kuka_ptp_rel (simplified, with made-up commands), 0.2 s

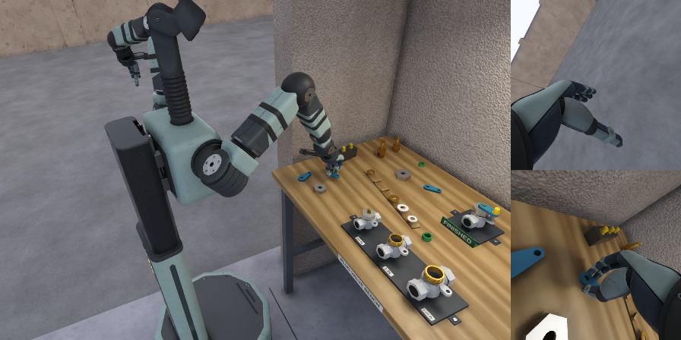R joints 127 -4 9 101 -2 11 -12, 560 -100 33, 1 -2 -100, 94 33 0, 17, tips 12 24 104, 20 53 105, 5 53 105, -8 34 49. L joints 167 10 -115 111 -43 -23 -7, 75 630 319, 0 2 -100, -31 -95 -2, 81, tips 13 10 103, 18 -89 104, 3 -89 105, -11 -90 102. Torso joints 718. Base. Camera -192 -861 810, 39 71 -58, 85 -52 -7

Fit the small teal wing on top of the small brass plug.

R: PTP_REL {A1 1.30, A2 0.12, A3 0.13, A4 0.33, A5 0.04, A6 -0.99, A7 0.13}
R: GRIP(1.9)
L: PTP_REL {A1 -0.06, A2 -0.04, A3 0.05, A4 0.02, A5 0.01, A6 0.01, A7 0.05}
